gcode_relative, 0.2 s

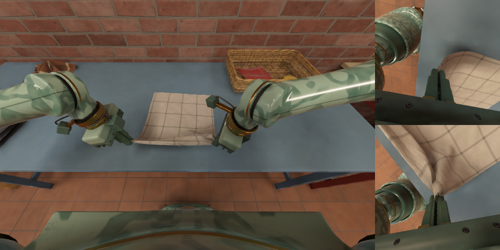R 349 -95 124, 10 23 -97, 91 -41 0, 3. L 351 196 126, 0 -26 -97, 100 0 -1, 3. Base. Head 0 56. Camera 164 0 496, 56 0 -83, 0 -100 0

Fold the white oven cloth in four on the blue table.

T1 G91 G1 X12.1 Y-1.0 Z14.4 A0.1 B0.1 C3.4 S0.7
T2 G91 G1 X12.3 Y-1.3 Z15.6 A0.0 B0.0 C0.0 S0.0
